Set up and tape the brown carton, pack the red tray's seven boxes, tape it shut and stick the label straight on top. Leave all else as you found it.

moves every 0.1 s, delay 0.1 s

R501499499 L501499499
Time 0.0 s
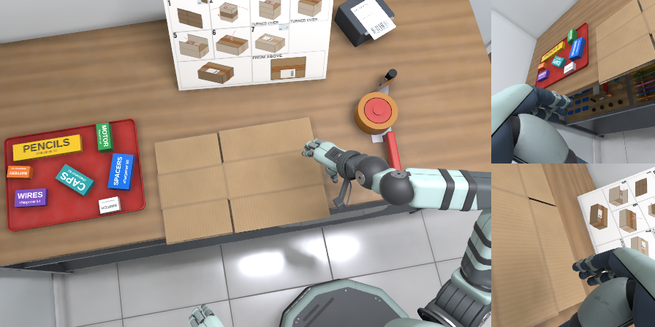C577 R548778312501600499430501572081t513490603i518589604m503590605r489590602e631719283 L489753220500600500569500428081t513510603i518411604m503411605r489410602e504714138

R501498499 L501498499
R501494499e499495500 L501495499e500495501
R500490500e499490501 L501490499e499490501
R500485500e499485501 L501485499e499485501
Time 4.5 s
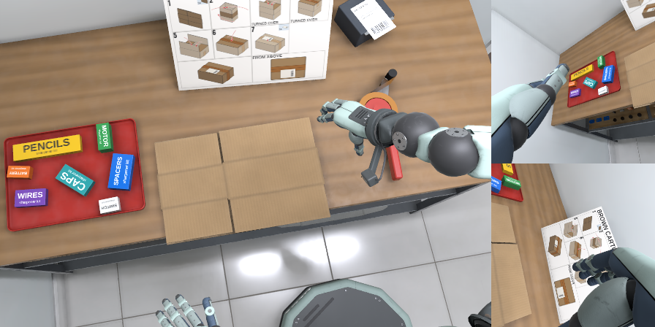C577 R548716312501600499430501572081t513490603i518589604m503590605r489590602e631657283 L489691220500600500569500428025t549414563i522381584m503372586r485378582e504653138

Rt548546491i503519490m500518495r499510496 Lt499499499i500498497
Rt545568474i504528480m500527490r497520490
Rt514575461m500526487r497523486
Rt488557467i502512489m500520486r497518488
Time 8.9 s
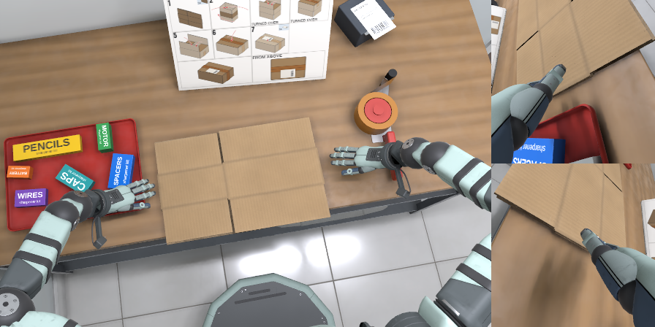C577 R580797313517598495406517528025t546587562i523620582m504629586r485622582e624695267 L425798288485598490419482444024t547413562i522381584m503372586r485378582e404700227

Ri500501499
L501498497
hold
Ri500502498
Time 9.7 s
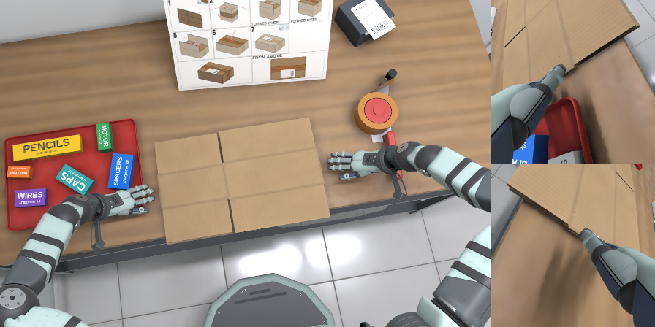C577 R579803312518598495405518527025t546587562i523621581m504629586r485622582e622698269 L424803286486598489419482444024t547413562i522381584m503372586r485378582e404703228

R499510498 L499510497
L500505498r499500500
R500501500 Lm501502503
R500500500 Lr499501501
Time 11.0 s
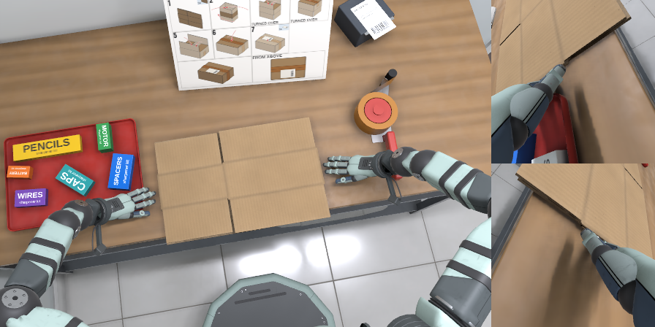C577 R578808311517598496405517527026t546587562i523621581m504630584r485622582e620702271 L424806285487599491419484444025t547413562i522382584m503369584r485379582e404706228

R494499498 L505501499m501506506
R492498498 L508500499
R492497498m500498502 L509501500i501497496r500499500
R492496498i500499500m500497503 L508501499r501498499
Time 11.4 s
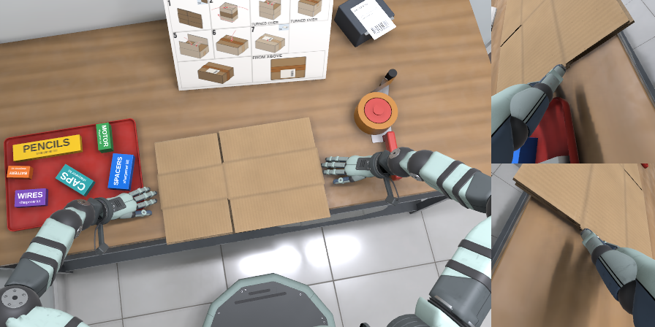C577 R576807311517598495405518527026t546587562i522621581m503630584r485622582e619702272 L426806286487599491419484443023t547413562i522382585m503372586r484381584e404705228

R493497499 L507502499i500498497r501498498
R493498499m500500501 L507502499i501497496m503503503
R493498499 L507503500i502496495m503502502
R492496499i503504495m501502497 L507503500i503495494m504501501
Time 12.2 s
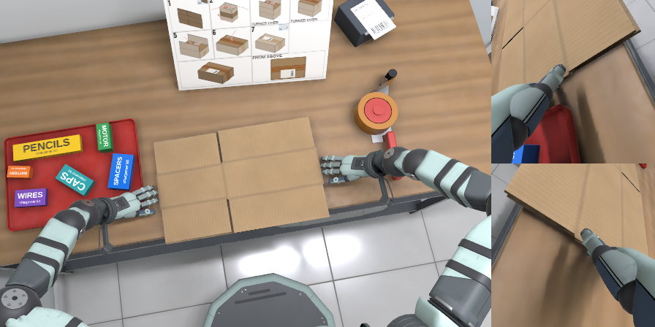C577 R573804310518598495406519528018t546587562i519613590m502622593r485622582e618699272 L428805286488599491420485442020t547413562i520385588m502375590r485378582e404705228

R489480499i507510487m504508490e500492498 Li505492489
R488478498i508510485m504509489e501491497 Li505492488m507498498
R486475497i508511484m505509488e500489497 Li505491487m507496496
R485472497i509512483m505510487e500486496 Li506491486m507496496
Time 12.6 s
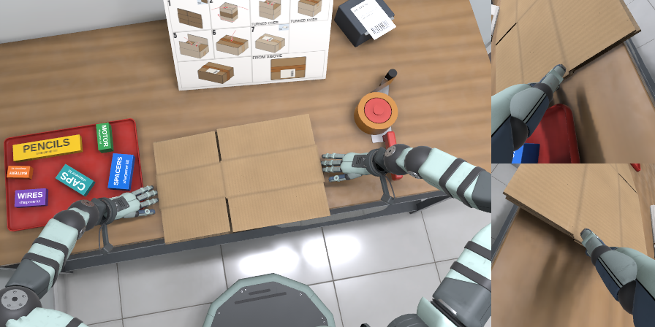C577 R572797310519598495406519529018t546587562i519613590m502622593r485622582e620695270 L428805286487599492420485441020t547413562i521385588m502375589r485378582e404705228

R484472497i509511484m505510486 Li506490484m507496495
R485478497i510512484m505510486 Lm507496496
R489490498499496500500m505508487 Li506489483
Ri509511488m504507487 Li506489484m507496496
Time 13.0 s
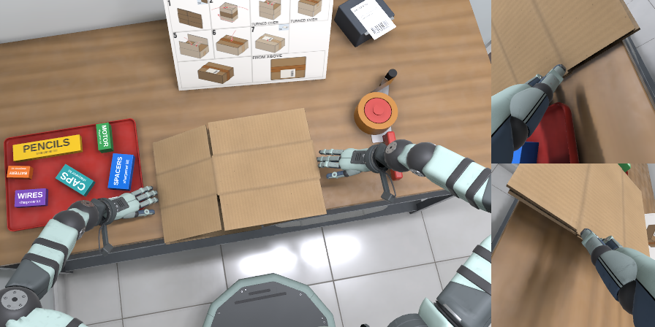C577 R568786310517598496406518529022t546587562i521617580m504627589r485622582e621690267 L427806286487599491421484441021t547413562i521384583m503373587r485378582e404705228

Rm503507487 Li506487482
R493502498i508508492m502505490 Li506490487m508496494
Rm502505492 Li507489487
R490500498m501504494 L509502502m508497495
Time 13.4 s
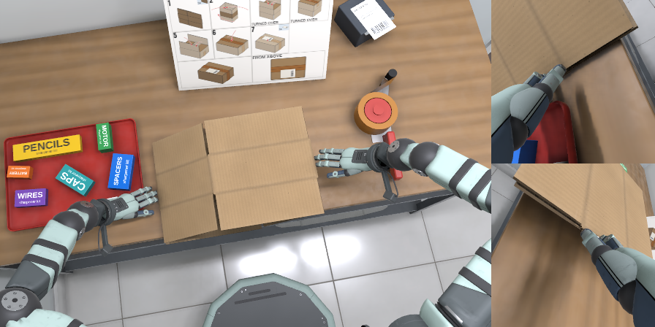C577 R568785310515599496405516529027t546587562i523622576m505631580r485622582e622690267 L427806285487599491421484441023t547413562i521382580m503371586r485378582e404706228

R482491496i508504494 L505501501m508497496
R472482494500498497500i508504495m500503497 L502501500i507488485
R463479490501501501500i508502497m500502499 Li506489487m507497495
R457481486503504505500i506499502m499498505
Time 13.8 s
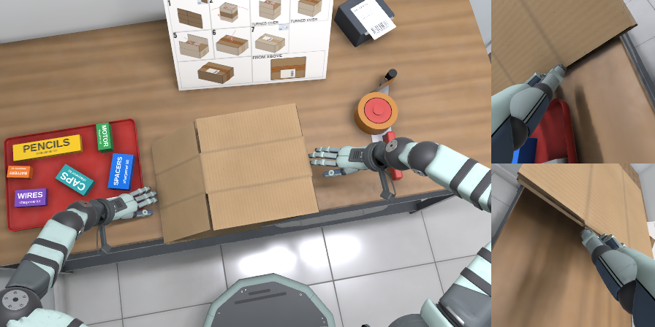C577 R565781309513599496405514529029t546587562i523625573m506633576r485622582e622687266 L426806285487599490421484441024t547413562i523381581m505370585r485378582e404706228

R455485484504506507500i504496508m498497507 Lm504499497
R456489484504506508500i503494510m498497506e490501509 L506498499m503500499
R462495486504505507500i502493511e489503511 Li503495490m501500499
R469499489503504505500i502493510m500497505e487504512 Lm500500499
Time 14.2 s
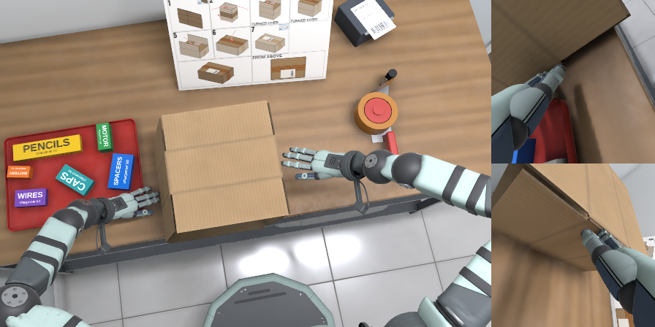C577 R546773305500600501407500537031t546587562i528629567m504633580r485622582e621687266 L426806286487599490420483442029t547413562i525375575m509368581r485378582e404705229

R473501491502503504500i499494509 Li501497495m500501500
R473502491502503505500i500493509m500498503 Li500498497m499501500
R473505492503504505500i500493510 Li500499497m498502500
R473508492503504505500i499494509 Li499499499m497502500
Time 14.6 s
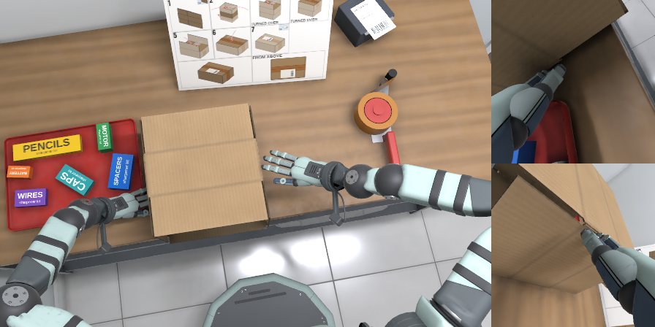C577 R531772301489599506411488543027t546587562i527625575m504629585r485622582e617689271 L426806286486599490420483443029t547413562i526373572m509368582r485378582e405705229

R473509492502503505500i499494508 Li499500499m497501499
R473510492503503506500i498494507 L501500499501500499500i499501501m497501499
R477515493505505508500i498494507 L502504500504500495500i499501501m496502501
R482520494506506510500i498495506 L504508500506500491500i500502502m496503503
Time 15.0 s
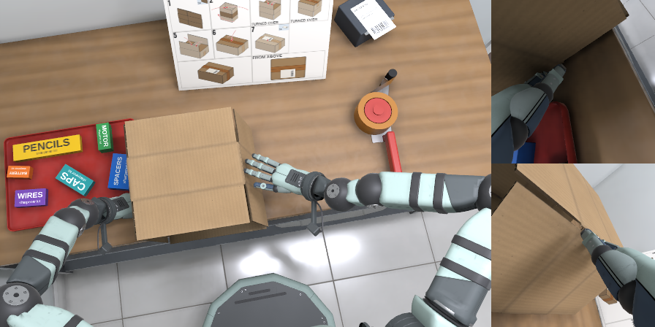C577 R519775299481597511415477548025t546587562i526621581m504629586r485622582e610693276 L427806286487599490419483443028t547413562i524376576m506369580r485378582e405705229

R485522495507507511500i497496505 L504510499507500489500i500502502m498502504
R487524496507507510500i497496504 L504509499507500490500i500502503
R486520498505504508500i497497502 L502506499505500494500m500502504
R484515498504501506500e486532504
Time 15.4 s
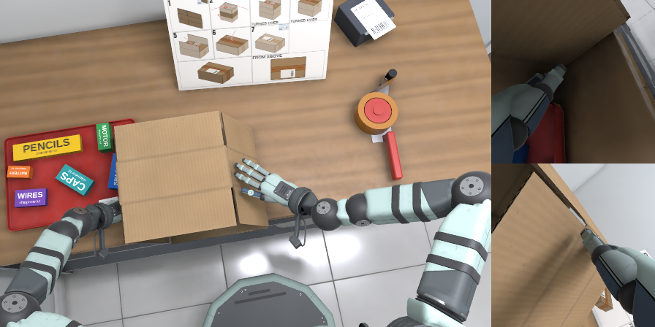C577 R511783297467592523425460552023t546587562i523617586m504629586r485622582e607710280 L428810286501600500418501442026t547413562i522379579m503370582r485378581e403711225

R483513498504500505500i499500499e485528503
R487511498501501506500i500502497 Lm500502504
R501501497491502511500i501502496 Lm501503504
R515492497481502517500i501503495 Lm501503504
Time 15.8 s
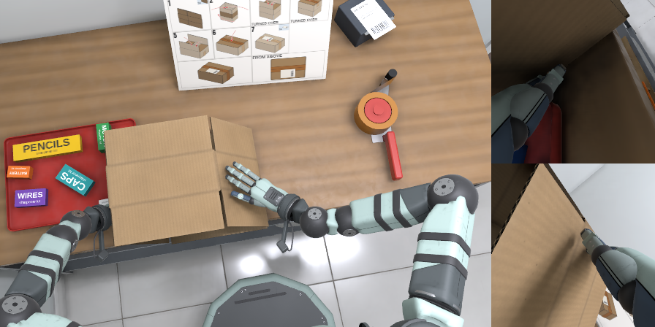C577 R504788296460587527430451552022t546587562i521614588m504629586r485622582e601722281 L428811286503600502418504443025t547413562i522380581m503370583r485378581e402712224

R523488497477502521500i502504494 L502500499m501504505
R524488496476502521500 Li500500501
R522489496476502521500i501504495 Lm501504505
R519489497476503521500 L501500499498499499500m501504505
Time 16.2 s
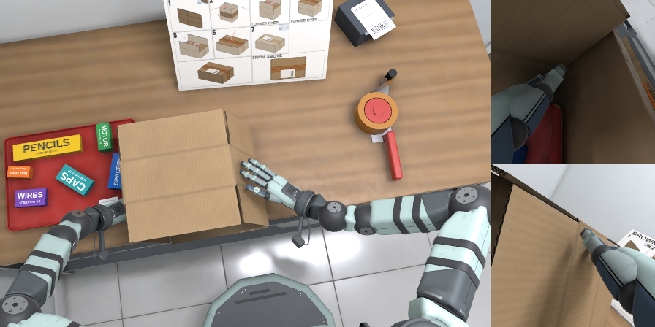C577 R510785295440580506443452567023t546587562i521616587m504629586r485622582e613721275 L429810286504600502418504443026t547413562i523379581m503370584r485378581e402712224

R512490497476503521500 L503497497494496492500i500500499m501504505
R504490496476502520500 L505495496491493486500
R499489496476502520500i501503496 L506494495489491482500i500500499m501504504
R498489496476503521500e501517494 L506493495489490481500m500499498
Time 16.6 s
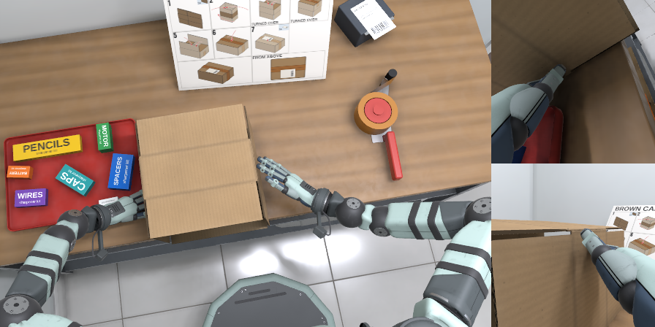C577 R515779293416552482461467586023t546587562i522617585m504629586r485622582e620723270 L430809285515599496422509438023t547413562i522380583m504373589r485378581e402714224

R499490495477503521500i501503496 L506492495490490481500i500497496m500497496
R499491495479503519500 L507491495490489481500
R498495496485505514500 L510489494489487478500
R497500498491507509500 L513486494488485475500
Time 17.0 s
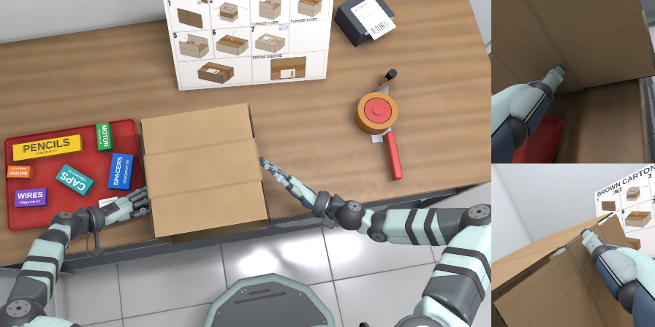C577 R514774291406521475471486595024t546587562i522618584m504629586r485622582e620730268 L433806283540590486434518427023t547413562i522381583m504372587r485378581e402719222

R496502498495508506500m500497503 L514485493488484474500
R496503498496509505500 L515485493488484474500i501498498
R496503498495509505500m500498501 L515485493488484474500
R497503499495508504500m499501498 L516485494488484474500
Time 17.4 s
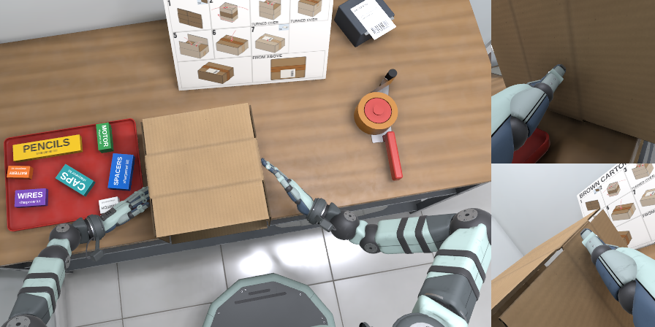C577 R512773291401505485485496599023t546587562i523618584m504627587r485622582e617737267 L440799281576563484463522410024t547413562i522380582m504371586r485378581e401727214

R497504499498508503500m499502497 L518486497491481476500i500498498
R497506500500508501500 L520487500493478478500
R496507500500508500500m500501499 L520486501493476479500e501514477
R497507500500508500500 L520486501493476480500e502513480
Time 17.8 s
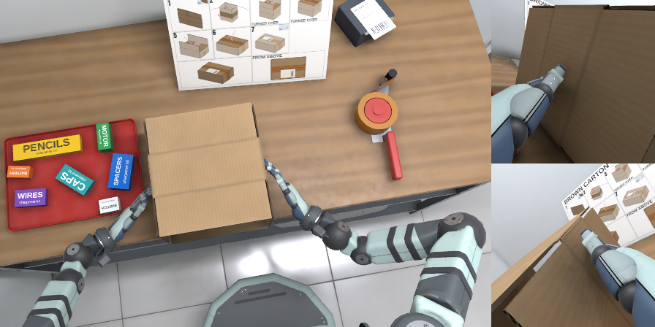C577 R511775291400500497497500600024t546587562i523619584m503629585r485622582e614743266 L448792280595530502497516401025t547413562i523378580m504371586r485378581e401734204

R497508499500508501500m500500501 L521486501494476480500
R496508501500509501500i499501498 L522487503495475481500
R492509505500514500500i499502497 L524492509498473488500
R489508507500518500500e473533486 L523498512500474496500
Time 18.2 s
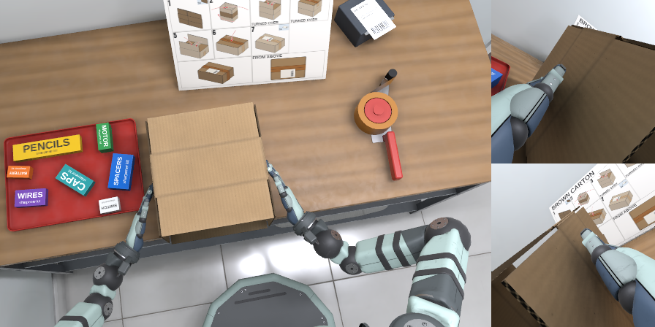C577 R509779292400500509509500600024t546587562i523619584m503629585r485622582e609750264 L456785282594503535535502406025t547413562i523378580m504371586r485378581e402739197

R490505503500513500500i500503496e480527485 L517500509500484500500
R493501499e490513491 L511500503
R493499498e494505498 L509500501
R494500498i501501497 L509500500
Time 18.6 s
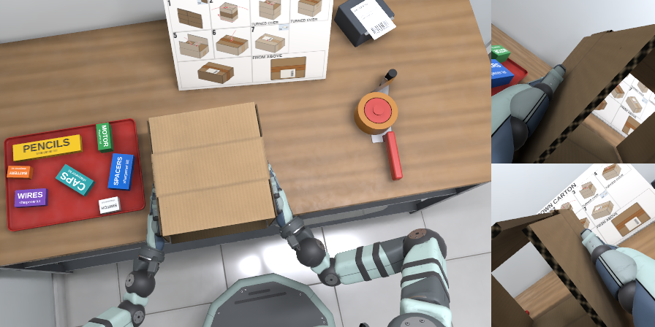C577 R505781294404500527527500596025t546587562i522620582m503629586r485622582e601760260 L462784287582500557557500418026t547413562i523378580m504370584r485377581e406746198

R495500498t499500500i501498501 L508500500i500501501m499502502r500502502
Ri501500498m500499501 Lm499502503r500502503
Rt500500501i500498501 Lt500501502i500502502r500503503
Ri500499498 Lm500503504r500503503
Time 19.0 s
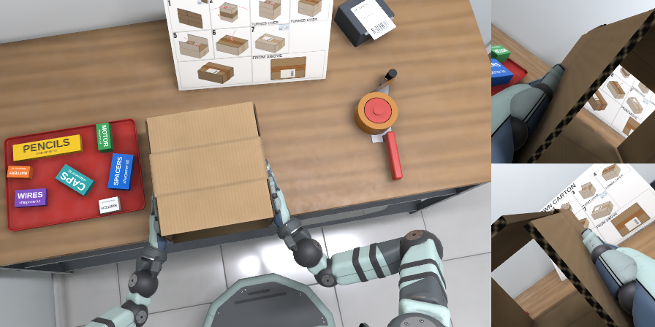C577 R504781294404500528528500596026t546588562i522621581m504630584r485623581e599761259 L463784287581500558558500419026t547412561i523378579m504369583r485377580e406747199

R497498497t500500501i500497501m500499501 L506498499t499501502i500502502r500502502
R497491497t500499501i501499498 L506492500t500501502i500502502m500502502r500502503
R499481500497498500500t501499501i501502496m500498502 L508481503497502500500t500501502i500502501m500502502r500502503
R508463511485498498500t501499501i501500500m501497503 L517463512485502497500i501502501m500502503
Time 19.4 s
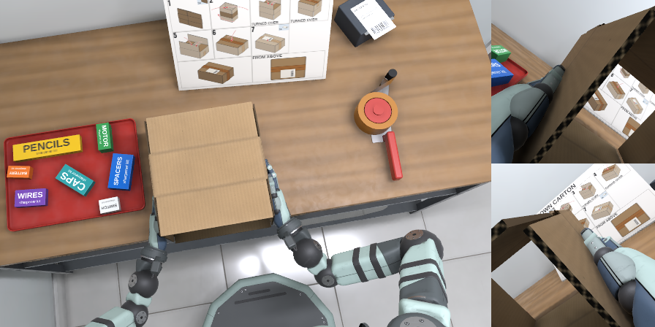C577 R504780294404500528528500596026t546588562i522621579m503631583r485624579e600761260 L463783287581499558558499419025t546412562i522379581m503371585r485378582e406747199

R515450518474497496500i500499502m501496504r500497503 L525451519474502495500t501501501i501501500m500502503r500501501
R515456516476497496500i499498504 L525457517476503497500i501502501
R511470511483498497500m500495506r499495505 L520470512483503498500t502502501i501502500m500501501e494480509
R507478509486497498500t500499502i499498504m500494507r499496505e521442511 L516477511486502498500t501502502i501500498m500502501
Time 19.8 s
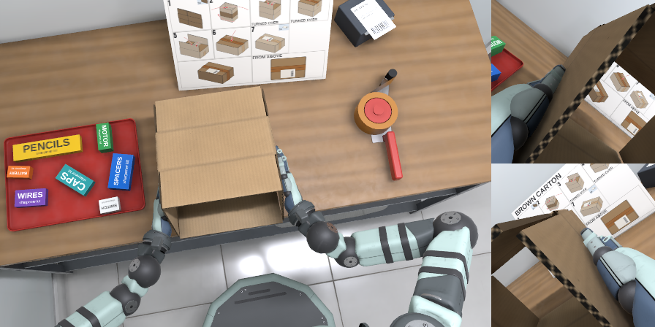C577 R510764301404512526529526592026t547588562i523622578m504631582r485625578e613742268 L470767294582511557557473423025t547412562i522379581m503371586r485379583e400733201

R505479508487497498500e516437510 L514479510486502498500i501500497m500502502
R506479509486497498500m501494507r500496505e508438508 L515478512486503498500t500501502m500501501r500501500e499481526
R509480513483497498500t501499501r500495506e502438506 L518478515484503497500t502502502i500500501e503477538
R512480518480498498500t502499501i500497504m501493508r501494507e498442503 L520477519481503497500t501502502i500499500m501501500e508473549
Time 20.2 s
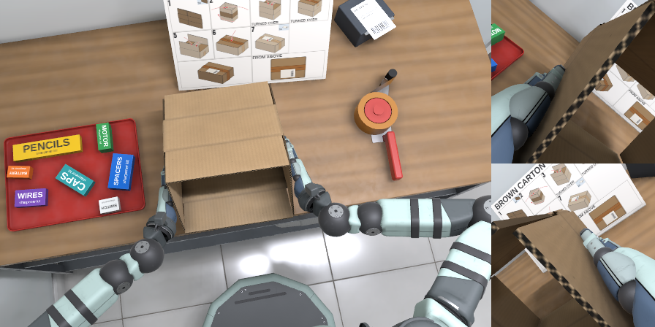C577 R514756307405520523530543585027t547587563i522622579m503631582r484624578e620718271 L474759298582519554556456430024t546413562i523379579m503372587r485379583e399727207

R513480520478498497500i500496505 L520477521479503497500t500501502i500499501m501502501
R515481525474498496500m502494507r501493508 L522478526475502496500i499501502m501501500r500499500
R518482531469498495500t500500501m501494507 L526481532470502494500t500501502m501501500
R520488535466499496500m501494507r500493508 L527486536467501494500m501501500r500501501
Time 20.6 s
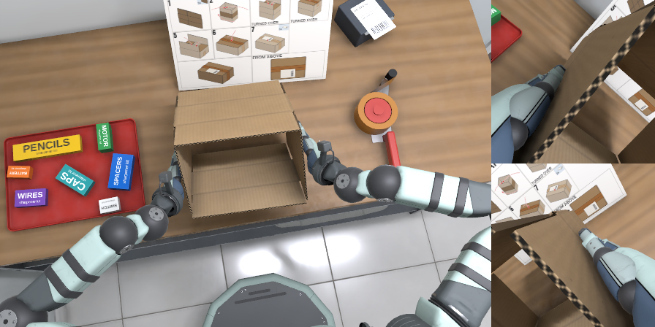C577 R521749317406532515533565568027t548586563i523621580m503630584r485623580e619698271 L481751307584530545552434447025t546413562i523378580m503371586r485378582e404716227

R519496535467499497500t500500499m501493508r500493507 L527493535467501494500m501501499r500501501
R516502532470499497500t499501499 L525499532470501494500m501501499e553474549
R511505525476499498500e461489518 L521503526476501495500t500501502m501500497e551476538
R508507519480499500500e459491516 L517506521482501496500i500501501e549481531
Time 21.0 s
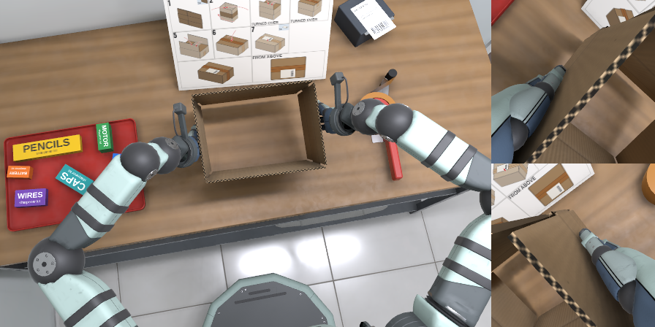C577 R530749332409542498540586532026t547587563i523621581m504629585r485621582e609690276 L490749322587541528546413484025t547413563i522379581m503371586r485378581e423704251

R507508517482499500500r500494506e455496516 L516507518483501495500m501499496e555486528
R505508515486499500500i499497503m501494506e456503515 L514507515486501495500m501501499e555491523
R500510508492499501500e473507510 L510509509i501501502m500502502r500503504
R500510501 L503510501t501501501m499502504
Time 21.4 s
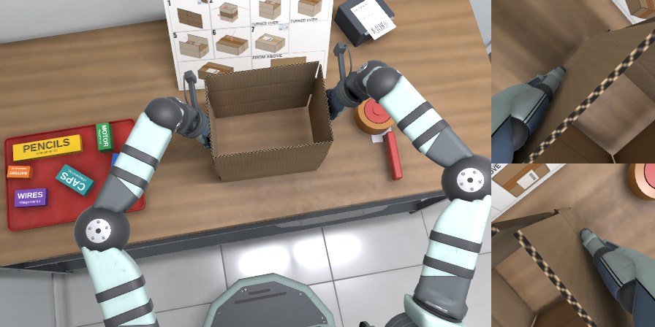C577 R536753341411544486543590509025t547587563i523621581m504629586r485620583e593687282 L495753331589543516542410507026t546413563i522379580m504370582r485376579e444698262

R506504498r501495505 L494505495i501502503m499500503r501504505
R513500499 L485501493m499501503r501504505
R518499501i499500500m500497503r500499501 L480500494i499501501r500503503
R517499501500501501500i500502498m499503497r500504496 L481500495t500499499i499500499r500500499
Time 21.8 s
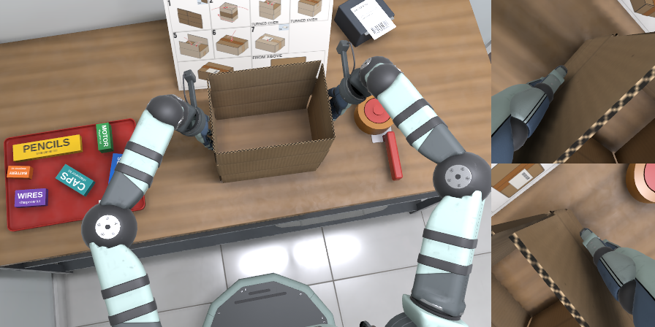C577 R539756342411543484542590507021t547587563i522618584m505624591r486616588e592689282 L493756331590542515541409507026t547414564i523380582m504371585r486379583e443699262

R510499500m499505495r499506495
L497499498r500498498
Rr500502498 Li500499499
Rm500501499
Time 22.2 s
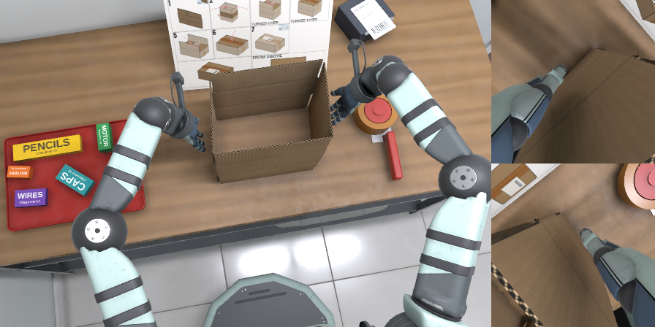C577 R543756343410542485541591507024t547587563i522620582m504628587r485621583e594689282 L488756330590541515541409507025t547413563i522380582m503372586r485379582e440699261

Rr500501499
Rr500500499
R499499497 L500499496
L500498496
R500499497
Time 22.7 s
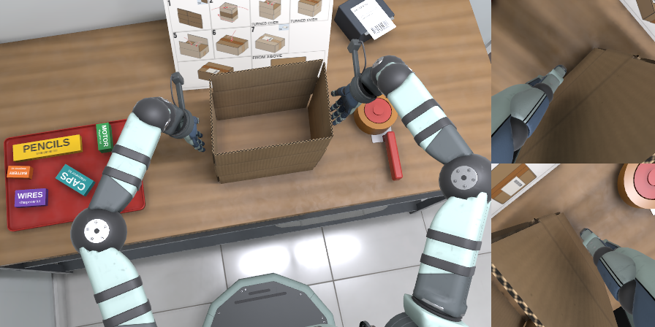C577 R543756342410542485541591507025t547587563i522620582m504629586r485621582e594689282 L488756330590541515541409507025t547413563i522379581m503372586r485378582e440699261

hold
R500499498
hold
R499485495503500500500 L500486497503500501500
R499467491508500501500 L501468496507500501500
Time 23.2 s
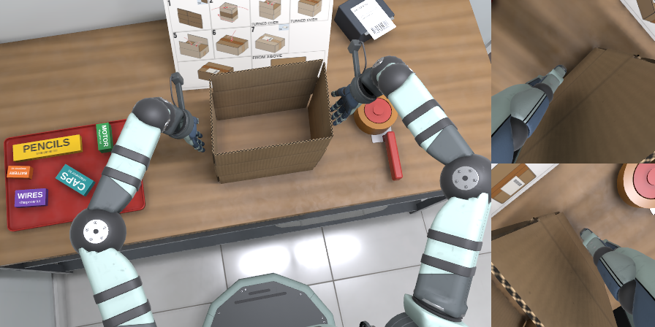C577 R543756342410542485541591507025t547587563i522620582m504629586r485621582e595689281 L488756330590541515541409507025t547413563i522379581m503372586r485378582e439699261

R500455487511501502500 L502455495510501502500
R500453486511501502500 L503453494511501502500
R500453487511500501500 L503453495511501502500
R498455489510500501500 L503455497510500501500
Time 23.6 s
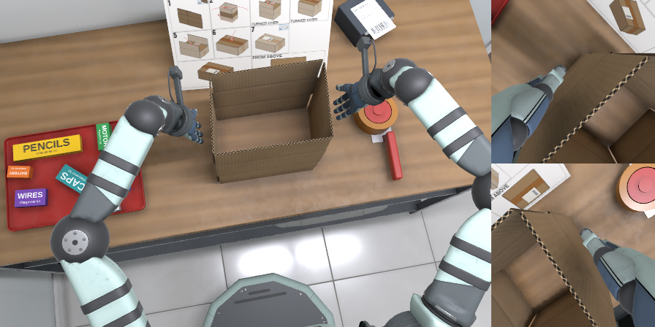C577 R543740338409541492539590519025t547587563i522620582m504629586r485621582e605680274 L489739329589541520543410495025t547413563i522379581m503372586r485378582e434691256

R484467491507500501500 L516467501507500501500
R464483491 L535484504e524496512
R458499493 L542499506501500500500e529502516
R464509495m500500499 L536509506
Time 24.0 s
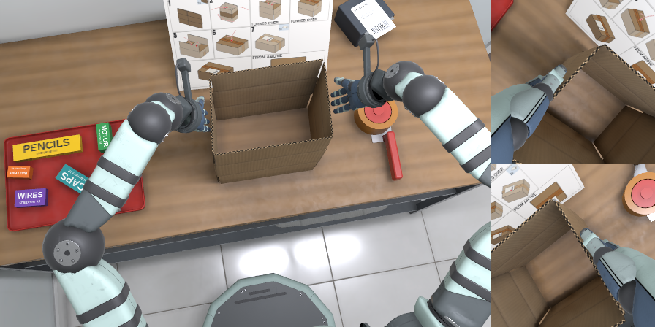C577 R536726334409541496538588528025t547587563i522620581m504629586r485621582e607674270 L496725329588541524545412486025t547413563i522379581m503371586r485378581e436685255

R470516494500500501500m500499501r500501500 L529515504r500501501
R475521494m499497504 L525522502m501501502r500503503
R480526495m498495506r499499502 L520526502r500502502
R486530497m497496505 L515531501m500503504r500502503
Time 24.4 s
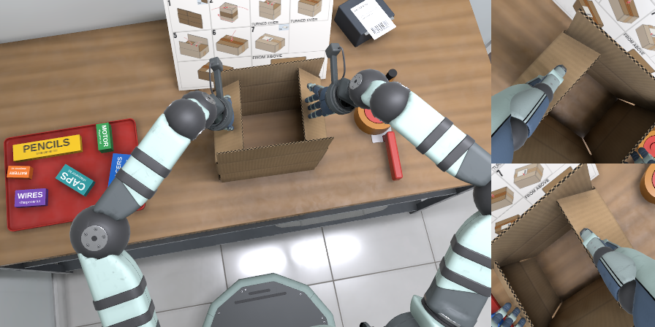C577 R523731333409542497539587529027t547587563i522620582m506633581r486623580e601676274 L509731331588541525546412486026t547413563i522379581m504369583r485377580e444687260

R492534499m497495506r500499501 L508534501m499503504r500500501
R498535500m497495506 L502535499
R501511499m497495506 L498511498m498503503r500499499
R503475498r500499500 L495475498m498502502r500500499
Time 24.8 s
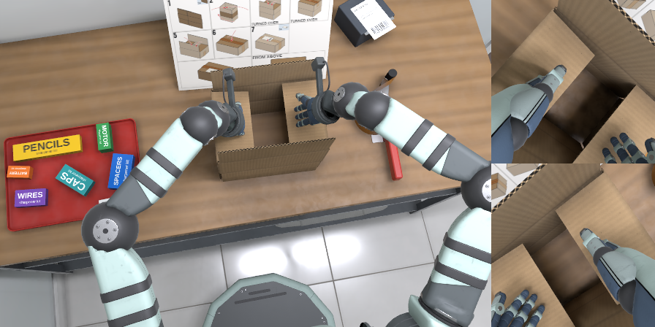C577 R520742332409542497539587529025t547587563i522620582m504630584r485621583e599682277 L513742332588541524546412485026t547413563i522379581m505370584r485378582e445694262

R510451498 L489451496m498502501
R519446499m499499501r500499500 L481447494m499500500
R523447500m500501498r500504495 L476447494m500499499
R523449502m502503497 L474448495500501500500m501498498
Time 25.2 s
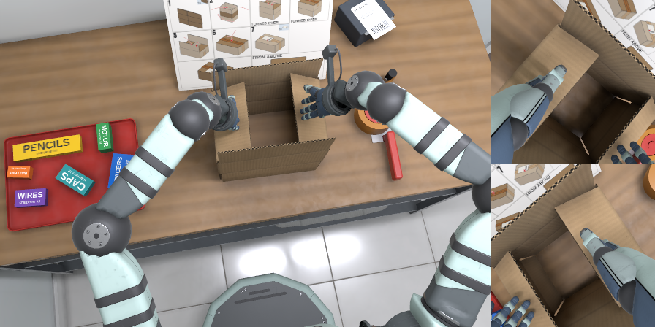C577 R524728333409541497538588528023t547587563i522620582m502625589r486617587e601674273 L509728331588541525545412485024t547413563i522379581m503374588r485378582e444685259

R514466504504491498500m502504496 L477466491504507503500
R501488505511479496500 L481489485510516508500
R492502505515472495500 L482504481514521511500
R489505505516470495500r500499500 L482506479515522512500
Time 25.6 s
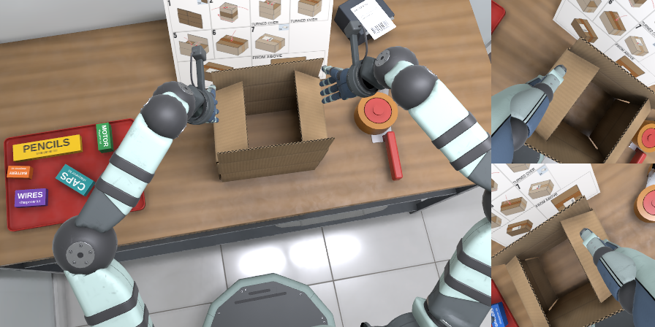C577 R530714334411544487535585540025t547587563i522620582m504629586r486619585e599667269 L499714327588544518547416474025t547413563i522379581m504372586r485378581e440677253

R490505504516470495500r499502497 L483506478515522513500
R491504503516471495500 L484505478514522513500
R491504503516471495500 L485505478514522512500
R490504503515470495500r500503496 L485505478514522512500
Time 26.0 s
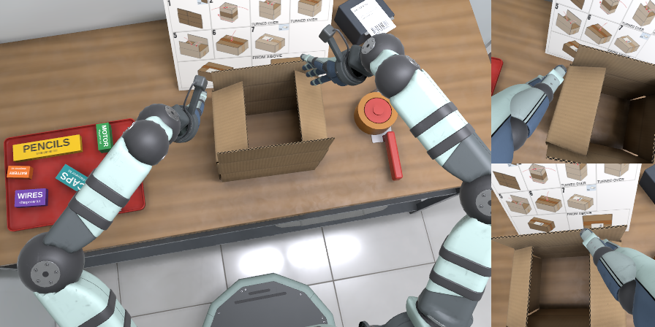C577 R527717336427556461516570570025t547587563i522620582m504629586r485618586e591666271 L492718318581558501548434442025t547413563i522379581m504372586r485378581e429676246

R490504503515470495500 L485506478514522512500
R490504502516471495500 L485506478515521512500
R490504502516471496500 L485506478515521512500
R490504501516471496500 L486505478514522512500
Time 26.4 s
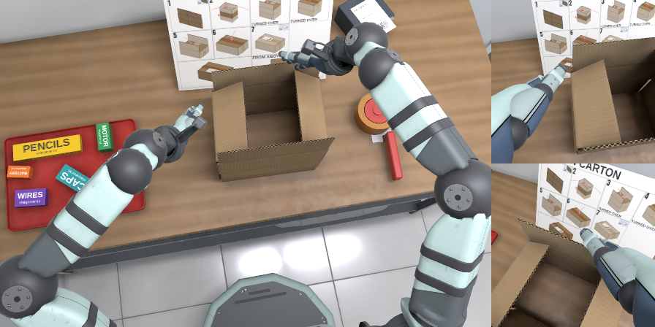C577 R523719338452571448486552584025t547587563i522620582m504629586r486619585e581666273 L485721309568573491534458416025t547413563i522379581m504372586r485378581e420676238

R491504501515471495500 L486505478514522513500
R491504501515470495500 L486505477514522513500
R490505501516470495500 L486506477514522512500
R491505500516471495500 L486506477514522512500
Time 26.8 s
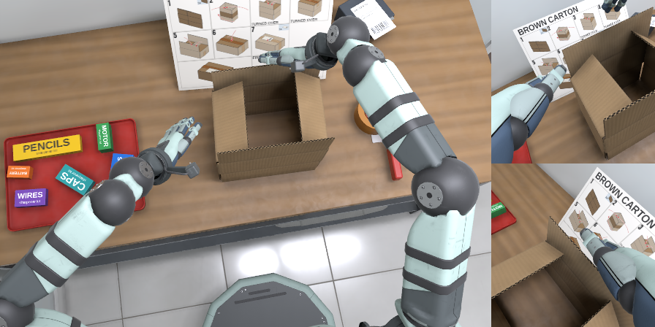C577 R520722339481585451451535580025t547587563i522620582m504629586r486619585e573667274 L478724299549586489510482402025t547413563i522379581m504372586r485378581e412677228

R491504500515471495500 L485506477514522512500
R491504500515471495500 L486505477514522512500
R492505500516471495500 L486506477514522512500
R493505499516471496500 L487507476514522513500
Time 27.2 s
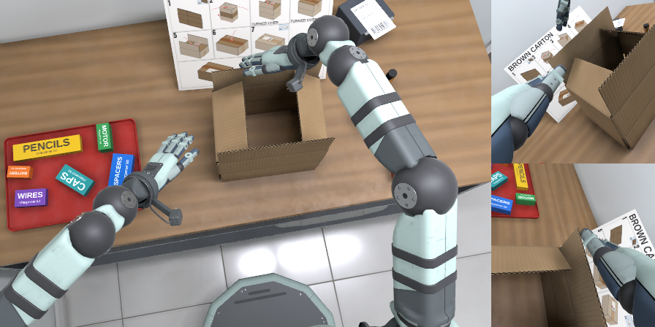C577 R516724340506595469422523558025t547587563i522620582m504629586r486619585e567668274 L470727290530595496479502402025t547413563i522379581m504372586r485378581e405682217

R493505499515471496500 L487506476514522513500
R493505499515471495500 L487506476514521512500
R495504499511479496500 L491504483510515508500
R498501499505491499500 L496502492504507504500
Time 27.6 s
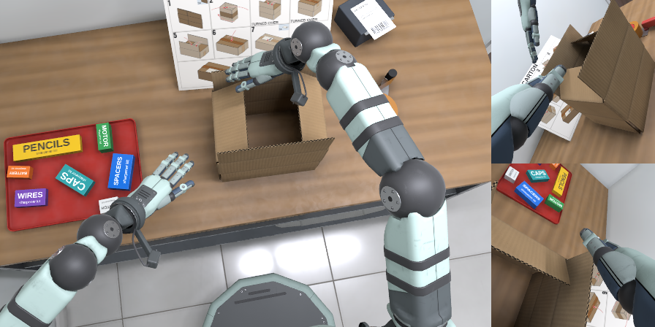C577 R513727341520598497405520524025t547587563i522620582m504629586r486619585e562668273 L464730281513599510448516416025t547413563i522379581m504372586r485378581e399690205

hold
hold
hold
hold
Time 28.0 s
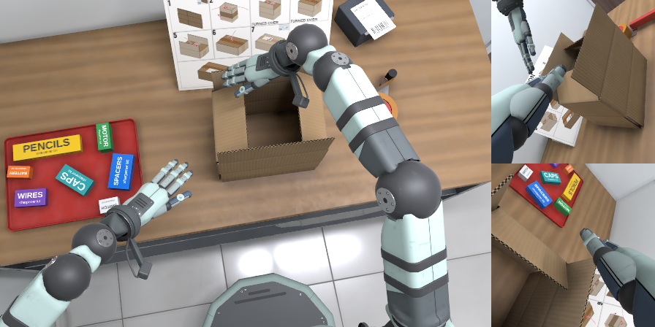C577 R512727342521598503403520517025t547587563i522620582m504629586r486619585e561668273 L462731279510599513442517420025t547413563i522379581m504372586r485378581e398692202

R501499497 L501499498
R502499497 L502499499
hold
hold
